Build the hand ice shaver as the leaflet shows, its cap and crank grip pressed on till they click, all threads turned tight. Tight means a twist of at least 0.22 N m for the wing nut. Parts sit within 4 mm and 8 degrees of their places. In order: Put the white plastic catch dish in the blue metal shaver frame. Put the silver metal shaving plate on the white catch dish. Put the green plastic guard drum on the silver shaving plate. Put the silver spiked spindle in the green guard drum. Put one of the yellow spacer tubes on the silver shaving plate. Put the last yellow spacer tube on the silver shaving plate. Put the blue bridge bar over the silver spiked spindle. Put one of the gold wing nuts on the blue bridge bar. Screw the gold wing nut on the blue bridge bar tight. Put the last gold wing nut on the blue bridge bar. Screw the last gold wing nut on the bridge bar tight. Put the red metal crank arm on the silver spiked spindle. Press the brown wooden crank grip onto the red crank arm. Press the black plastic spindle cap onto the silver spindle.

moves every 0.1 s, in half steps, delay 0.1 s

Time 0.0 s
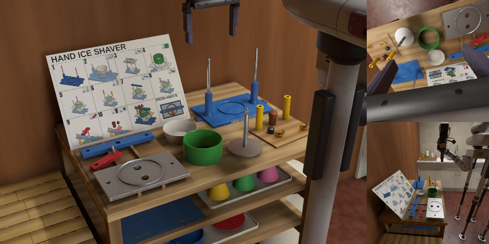C529 R515591519500600500410500457110e591568554

hold
R497494505500504500500
R492486515500508500494
R480486530500518502500
R466494547499528504485
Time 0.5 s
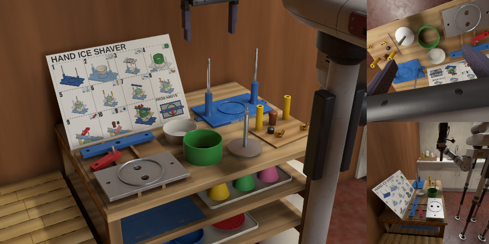C529 R514589521500600500408500461105e590567553

R458520554499542506500
R454554553498558508490
R456576545500568510500e505524514
R462584536502572511491e502534519
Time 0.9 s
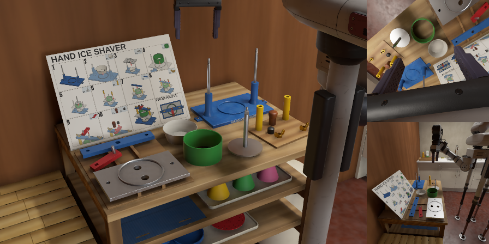C529 R505596532496600499400496495085e590567553

R466586529502574511500e499544522
R472584524503574511490e497540520
R474580521504574509500e497530514
R477578519506574510491e488532514
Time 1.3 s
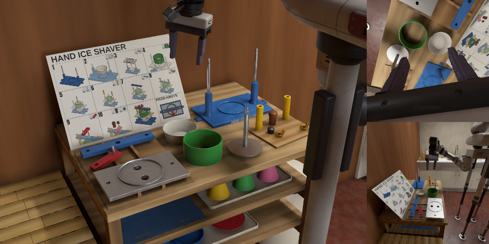C529 R498614538490599505412488546066e590575557

R479580518506574508500e483526510
R479582518508574508490e478518507
R481582518509574506500e470514505
R482586514509574504491e462510503
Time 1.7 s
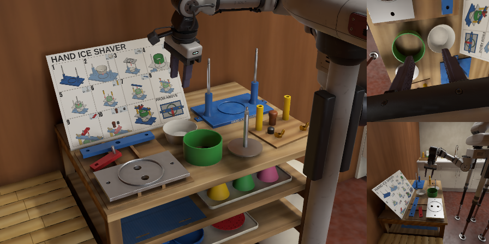C529 R494631542490598516449481584047e586580559

R482592514510574502500e452514503
R484598515510574502492e444518501
R485602513510568502500
R486600509510558500500
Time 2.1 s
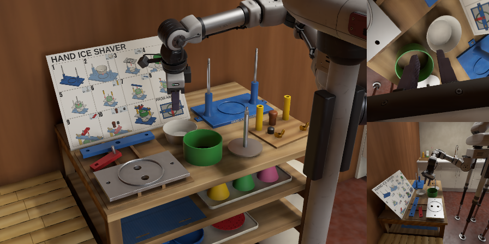C529 R491651546500597526499474597030e576584560

R490582506506542499500
R495554505504524501500
R500528502502512500500
hold
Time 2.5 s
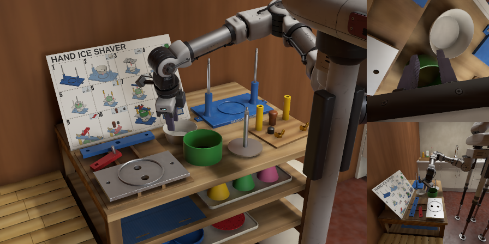C529 R489666547507595529524470592030e567589560

hold
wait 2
R500502502
R501510506
R501522513
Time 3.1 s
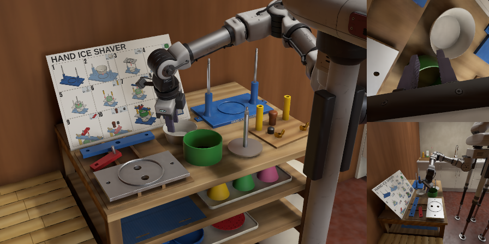C529 R489666547508595529525470592030e566590560

R503538521
R504552526
R505556524
R504550517
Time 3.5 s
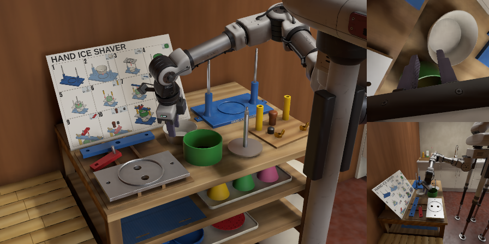C529 R489674551508595529525470592030e567594561

R503538511
R502528509
R501514504
R500506500
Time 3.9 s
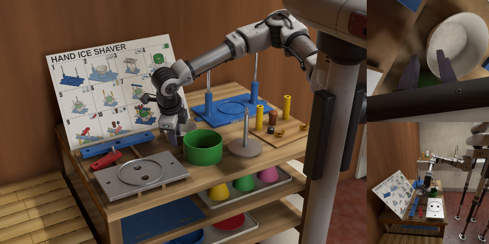C529 R490682554508595529525470592030e567599562

hold
R500500500500498500470
hold
R500500500500500500500
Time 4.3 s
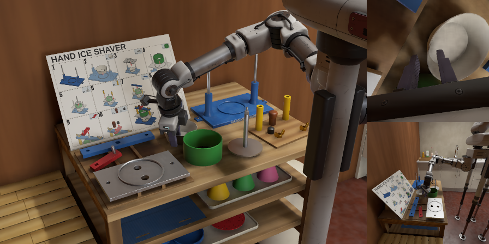C529 R490683554508595529525470592030e567599562

hold
hold
hold
hold
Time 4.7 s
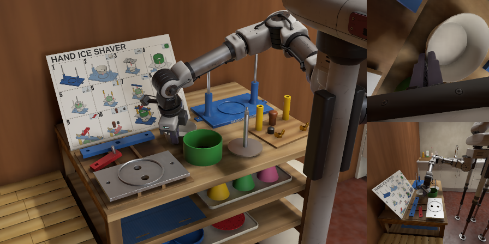C529 R490683554508595529525470592003e567599562

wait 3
R500486500
R500470500
R502442500
R508422502500496500500
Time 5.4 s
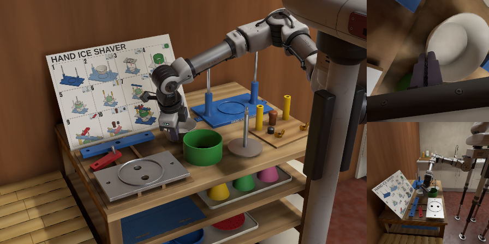C529 R490679554508595529525470592003e568597562

R531414509500490500500
R560420516500486500500
R589434525500480500500
R607450532500472500500
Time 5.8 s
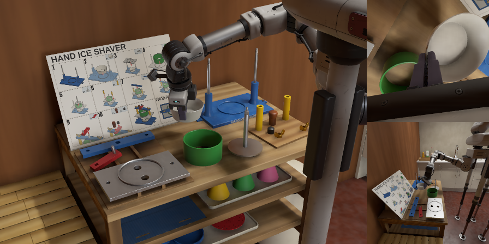C529 R499662556505595529517470594003e578588561

R616470540500468500500e650486483
R618484547500466498500e655500473
R614498554500466498500e647510463
R611508562500464498500e638520455
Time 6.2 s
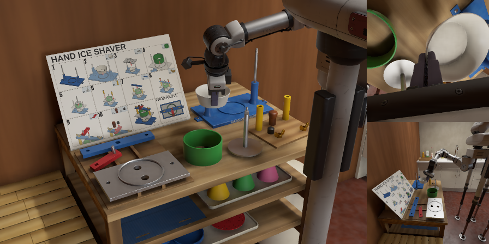C529 R523656565498595530494470595003e608584558

R602522572500464500500
R589534583500466500500
R565548596500468498500
R540558600500470498500
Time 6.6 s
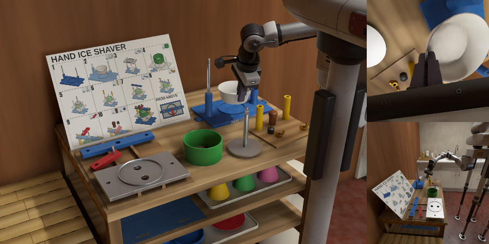C529 R543661580490595528471470591003e634590548

R511560593500476498500
R491554578500482500500
R483538555502490500500
R484524533502494500500
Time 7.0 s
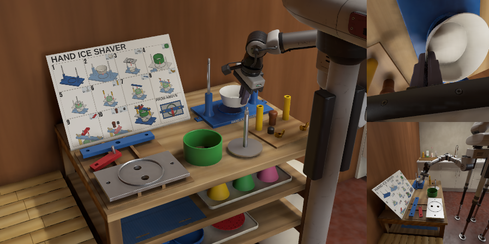C529 R546672597487596526458471586003e636599550

R488510514
R495502503
hold
R500498500
R500500500
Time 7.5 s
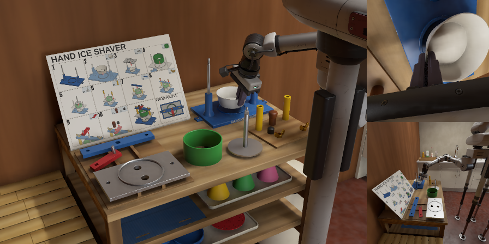C529 R544675602486595526455470584003e633602552

R500508500500500498500
R500514500
R500518500500500498500
R500518500500500498500
R500514498
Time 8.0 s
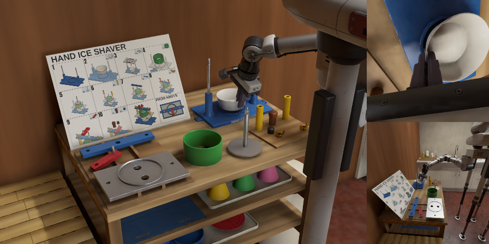C529 R544678602487596526455471584003e632603552

R500512498500500500521
hold
hold
hold
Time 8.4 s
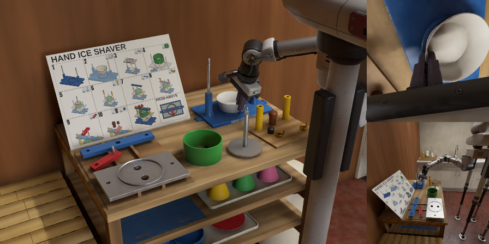C529 R544680602487596527455470584003e632604553

hold
hold
hold
hold
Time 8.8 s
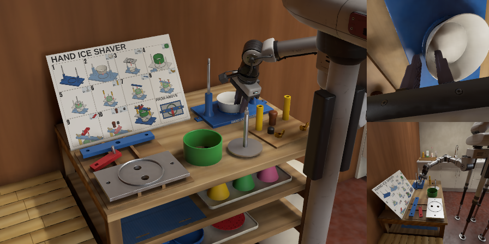C529 R544680602487596526455471584024e632604553

R500488498
R502474492500500500503
R508450485
R511428482
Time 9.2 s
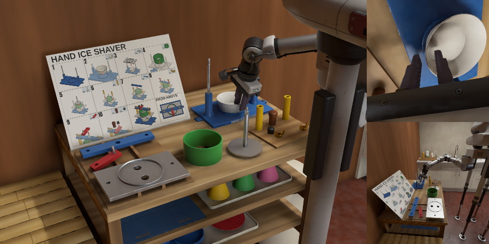C529 R544676600487596526455471584024e633602552

R504406484495500497500
R492396490489500495507
R477392503483500492500
R464394514480500489506
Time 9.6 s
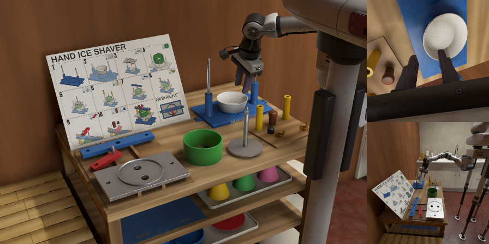C529 R544657598490597522454476586034e633592550

R452394519476500488500
R449398523476500488504
R456408522480500491500
R464424520485500492500
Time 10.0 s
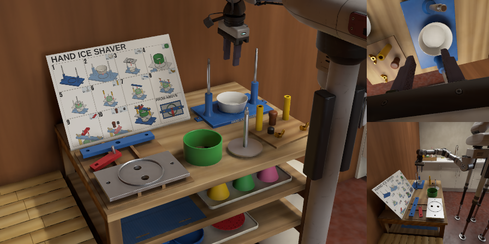C529 R534634602498600506453494588044e617583555

R476446513491500496500
R486466507
R493486502
R498496501
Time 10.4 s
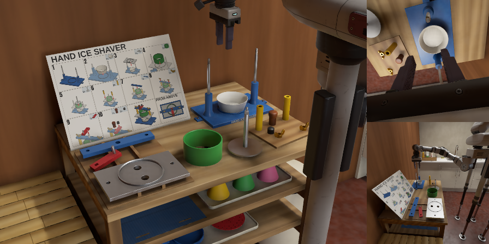C529 R530624605500600500453500588044e605579557

R500500500
hold
R500500498
R494502490
R485502476
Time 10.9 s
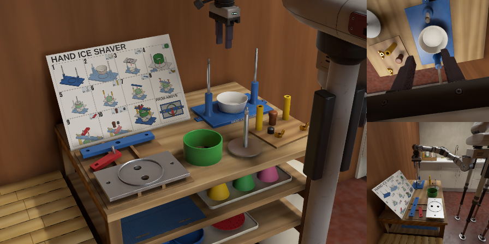C529 R529624604500600500453500588044e605579557

R468504453
R453510431
R441520412
R434528398e477516511
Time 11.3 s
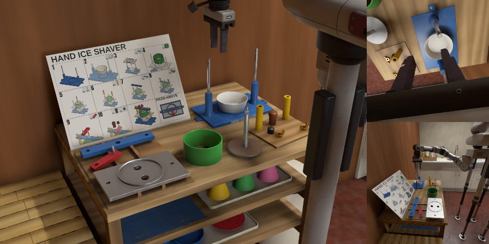C529 R523625595500600500453500588044e604578557

R431534395e471532518
R433538395e461524515
R432542397e452512511
R434546398
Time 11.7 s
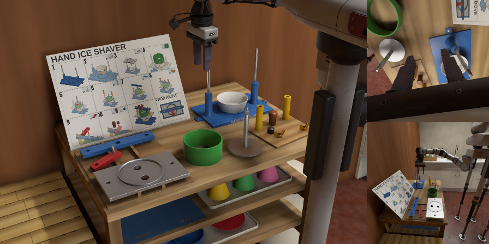C529 R509632574500600500453500588044e598581559

R434550398
R434550398
R434550400
R436554400
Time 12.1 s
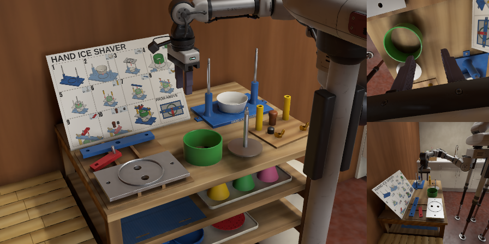C529 R495642552500600500453500588044e585583561

R438556401
R438556401500500500500
R436556400
R437556403
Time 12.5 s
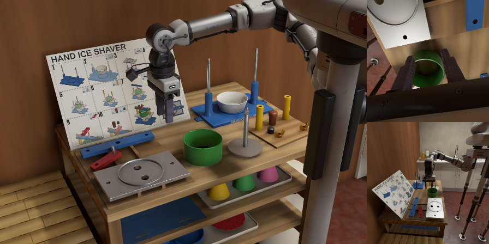C529 R482654531501600500453500588044e567587559

R443550412
R453542423
R466528445
R479516466
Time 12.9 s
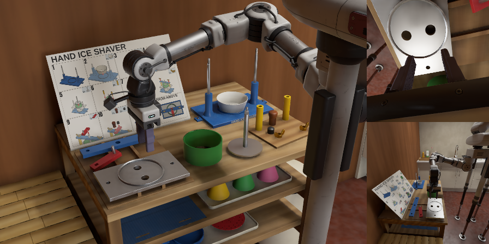C529 R470664513501600500453500588044e548591554

R491506486
R497502497
hold
hold
R500510500
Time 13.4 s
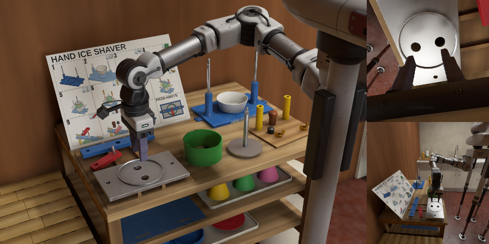C529 R467667508501600500453500588044e544593552

R500524500
R500544498
R500556498
R500552500
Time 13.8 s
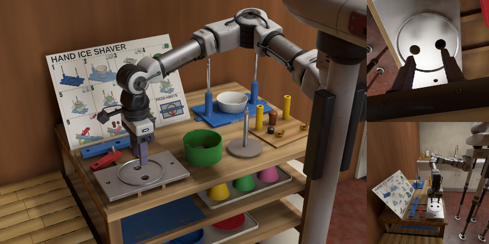C529 R467671508500600500453500588044e543595553

R500536500501500502500
R500524500
R500518500
R500516502
